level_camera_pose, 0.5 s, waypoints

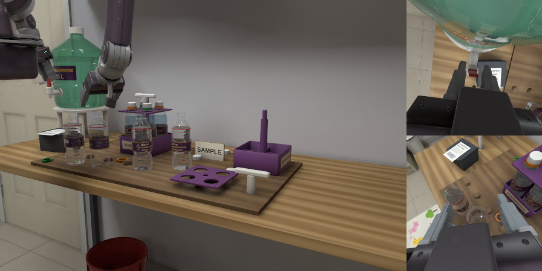R -320 91 991, -46 57 68, 82 -2 58, 80. L -634 34 1359, 19 93 32, 87 -1 -49, 30. Base. Camera 315, 0 20 98, 100 0 0
R420523498454557568582498558080 L342508590519593532587499451030 B500500500

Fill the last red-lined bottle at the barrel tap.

R430534483454558567582498558080
